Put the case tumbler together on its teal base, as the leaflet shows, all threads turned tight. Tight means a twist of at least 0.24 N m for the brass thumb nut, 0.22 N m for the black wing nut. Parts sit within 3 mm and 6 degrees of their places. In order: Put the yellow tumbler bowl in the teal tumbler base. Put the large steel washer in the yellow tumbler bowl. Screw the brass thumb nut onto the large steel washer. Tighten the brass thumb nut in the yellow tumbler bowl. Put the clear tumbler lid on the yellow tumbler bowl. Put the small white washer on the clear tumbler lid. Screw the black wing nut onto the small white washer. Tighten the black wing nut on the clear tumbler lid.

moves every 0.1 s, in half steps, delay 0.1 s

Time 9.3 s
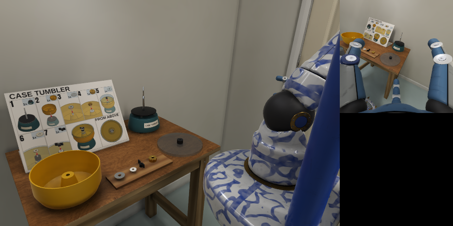C521 R595557439410507543543531585142t500418647i571541647m429541647e624481385

hold
R502500498t500506500i495497500m505497500
R504500499t500512500i490494500m510494500
R504500499t500511500i490494500m510494500
Rt500509499i491495499m509495499
Rt500506500i491495500m509495500
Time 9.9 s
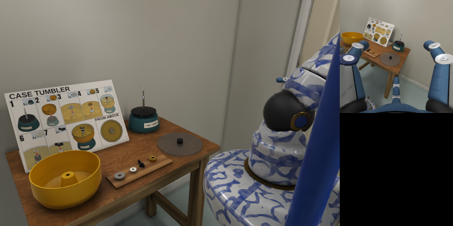C521 R596557438410507543543531585126t500429647i562535647m438535647e624481385

Rt500505500i490495500m510495500
Rt500506500i490494500m510494500
Rt500507500i490494500m510494500
Rt500508500i490494500m510494500
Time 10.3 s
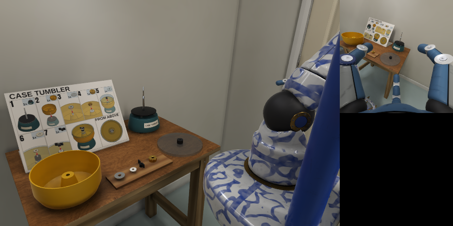C521 R596557438410507543543531585104t500436647i550529647m450529647e624481385

Rt500508500i490494500m510494500
R500498500t500508500i490494500m510494500
R500488500t500508500i491495500m509495500e498488500
R498472500t500508500i496497500m504497500e500472500
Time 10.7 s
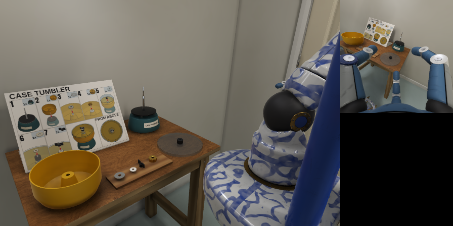C521 R596557438410507543543531585080t500446647i539522647m461522647e624481385

R498458500t500510500i496498500m504498500e500458500
R500450500t500504500i498499500m502499500e496452499
R500446500t500507499i488493497m512493497e492452498
R500454500t500502500i499500500m501500500e496456499
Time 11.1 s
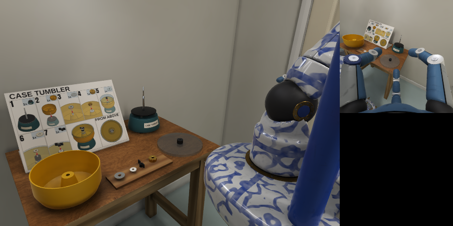C521 R596548438410507543543531585064t500456647i533519647m467519647e623473384

R500460500t500505500e500460500
R500464500i505503501m495503501e504462501
R500474500t500503500e512470501
hold
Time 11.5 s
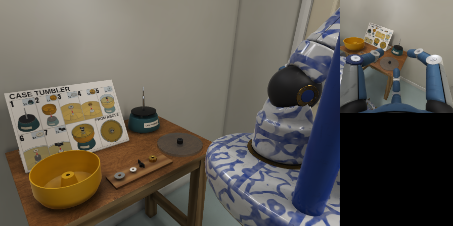C521 R596539438410507543543531585059t500461647i531518647m469518647e623464384

hold
hold
hold
hold
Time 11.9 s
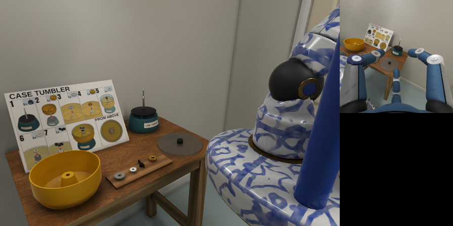C521 R596538438410507543543531585059t500462647i532519647m468519647e624462384

B502499500
B509495501
B521489502
B532484503
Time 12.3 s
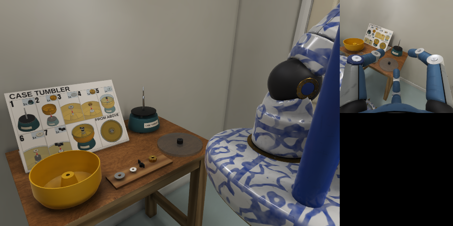C521 R595538441410507543543531585059t500462647i533519647m467519647e624462386

B539481503
B540480504
B538481503
B531484503
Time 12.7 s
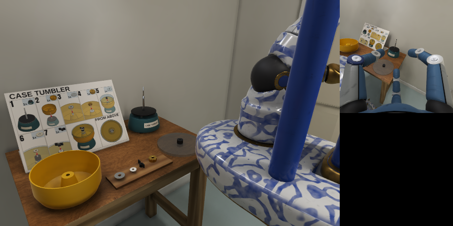C521 R589538459409507542542531585059t500462647i533519647m467519647e619462403

B520490502
hold
hold
hold
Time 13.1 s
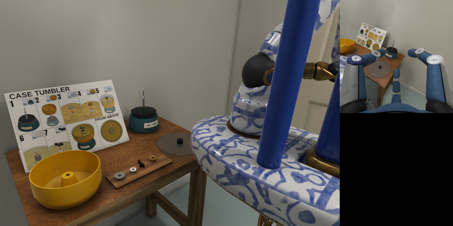C521 R587538467409507541541531585059t500462647i533519647m467519647e616462413

hold
hold
hold
hold
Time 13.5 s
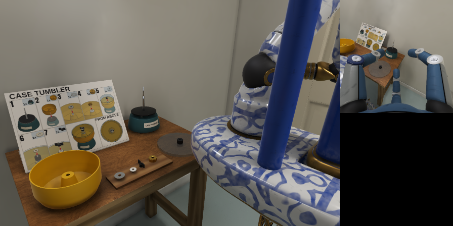C521 R587538466409507542542531585059t500462647i533519647m467519647e616462413

hold
R496502501500498498500
R491506504501494496500
R486510507501490494500
R481516510502488490500e495500523
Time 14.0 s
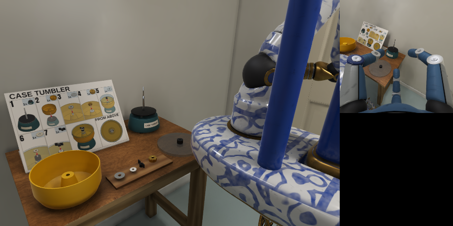C521 R586539467408508539540530587059t500462647i533519647m467519647e616462414

R475520511503484488500e491498533
R468524513505480485500e490498537
R462526512506476483500e487498540
R458530513506472481500e484500544
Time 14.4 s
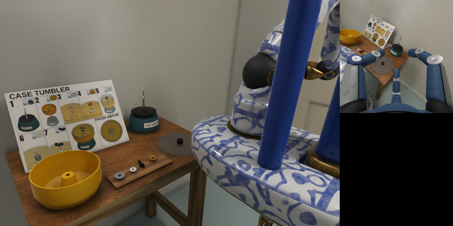C521 R580544469405516527530523592059t500462647i533519647m467519647e615462420

R454534514509468479500e479500549
R450538513513464476500e474500554
R446542511516460475500e468498554
R444544510518456475500e461500557
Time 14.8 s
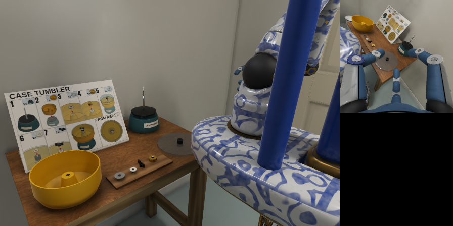C521 R569552471405530505509512599059t500462647i533519647m467519647e611463431

R441546509520454476500e453500557
R439546509524450475500e447498556
R437546507526446475500e439498554
R435548506529442478500e431498552
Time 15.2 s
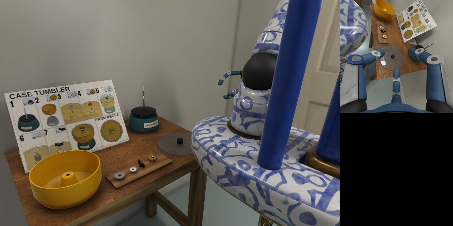C521 R556563471415548478473497596059t500462647i533519647m467519647e601463443

R431548505533440479500e422500548
R429546505535436481500e416498539
R425544504536434483500e409500531
R421542505538430486500e405500524
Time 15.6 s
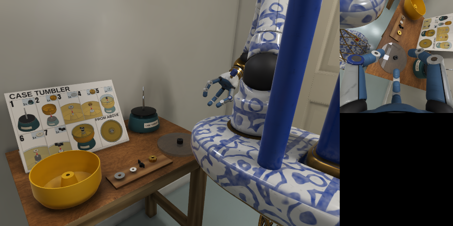C521 R542574471439567457431482571059t500462647i533519647m467519647e585463454

R418538502539428490500e402498515
R410536499540426495500e399498504
R404534497542426497500e399498492
R399528492541424501500e400498482
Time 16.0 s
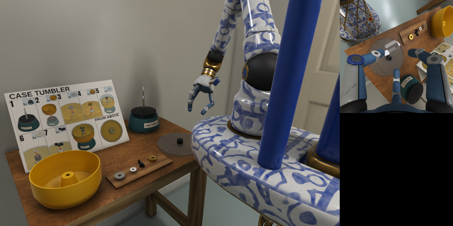C521 R525583471468583454405473518059t500462647i533519647m467519647e564464458

R393524484540422503500e402498472
R386520477539422507500e406500463
R382516468537422510500e412500454
R382510458536422512500e418500445
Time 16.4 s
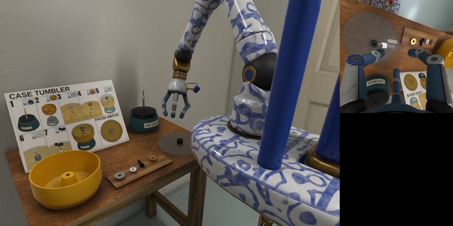C521 R502588467488594467415474455059t500462647i533519647m467519647e543464453

R381506447534424514500e427498439
R383502437531428515500e434498436
R385498427529430517500e443498432
R390496416527430516500e450500430
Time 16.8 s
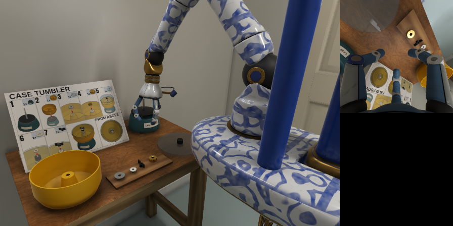C521 R477590455491599486456483412059t500462647i533519647m467519647e527464440

R398494408525432518500e458500429
R405490403522436519500e468500430
R416488399520442519500e476500433
R424488397518446518500e481500436
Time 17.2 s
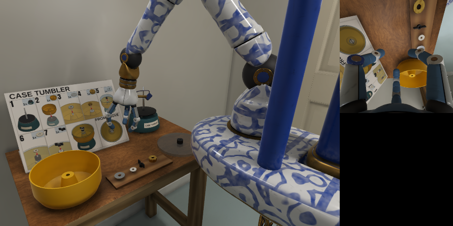C521 R455588435483598497505498400059t500462647i533519647m467519647e517464425

R437486398515450518500e486498442
R446486402513454515500e490500444
R455486408511458515500e494500452
R463488416509464514500e497500458
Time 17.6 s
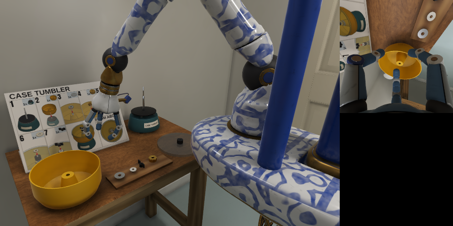C521 R442585413472596500540512409059t500462647i533519647m467519647e514464412

R473490426508470512500e500500465
R481492438506474510500e500500471
R485492449505480507500
R489494465503486507500
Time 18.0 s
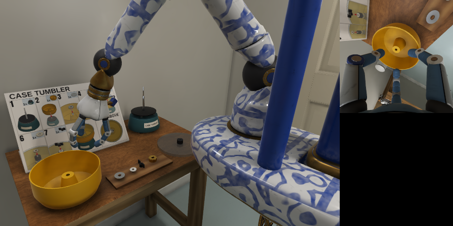C521 R437583398464593498558520421059t500462647i533519647m467519647e514465403

R494496480501492504500
R498498491
hold
hold
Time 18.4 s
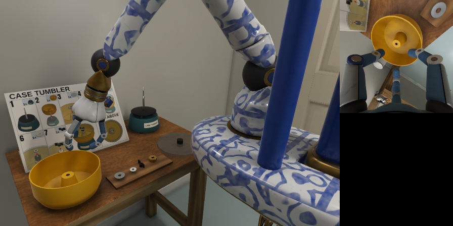C521 R436583394462592497561523424059t500462647i533519647m467519647e514465401

hold
R498510502
R494524501
R488542499
R484554498
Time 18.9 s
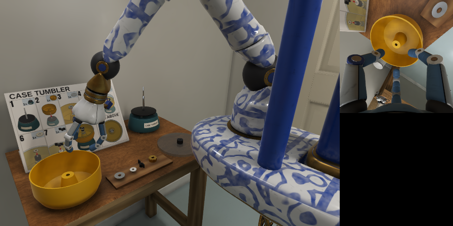C521 R435585394462593497561522424059t500462647i533519647m467519647e512466401

R488548499
R492532500
R496514499
hold
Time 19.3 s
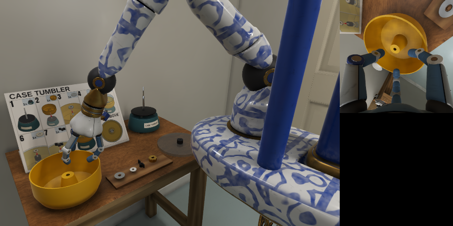C521 R432595394462593497561522424059t500462647i533519647m467519647e505472401

hold
hold
hold
R494504501500500492500
R486508499502500484500
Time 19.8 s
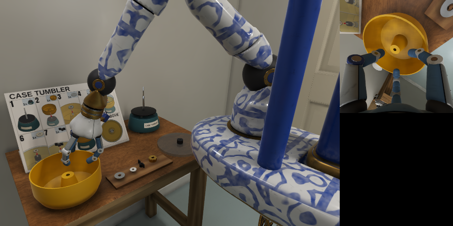C521 R432595394462592497561523424059t500462647i533519647m467519647e505473401

R476512499502500474500
R470518497501500466500e457554489
R466522497502500462500e450572487
R468526495504500464500
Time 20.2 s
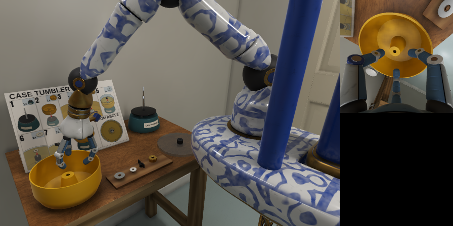C521 R428598393480598498564512424059t500462647i533519647m467519647e499480400

R480534498504500474500
R490544500501500486500
R496546499
R498546500t500503500i498498500m502498500
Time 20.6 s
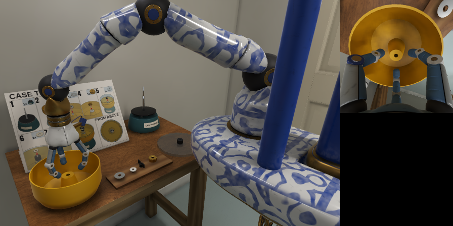C521 R424606392500600500566500425059t500462647i533519647m467519647e490496398

R500534500t500508500i493496500m507496500
R500522500t500512500i490494500m511494500
R500508500t500512500i489494500m511494500
Rt500503499i495497499m504497499
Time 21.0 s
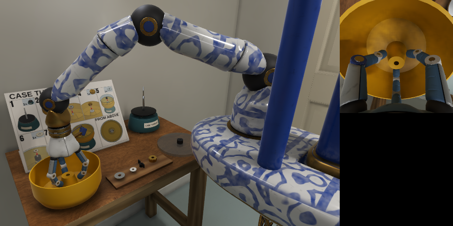C521 R423613392500600500566500425046t500470647i527516647m473516647e487502398

Rt500510495i486492493m514491493
Rt500518491i477487487m524486486
Ri478488488m523487487
Rt500518492i477488488m524486487
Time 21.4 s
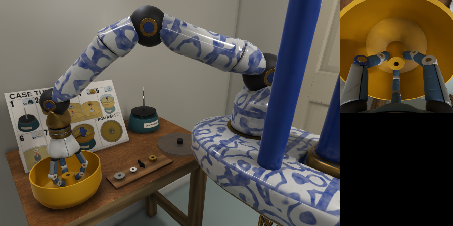C521 R423614392500600500566500425036t500474646i523512646m476513646e487502398

Rt500521490i474486485m527485484
Rt500523489i471485482m530483481
Rt500524488i470484481m531482480
hold
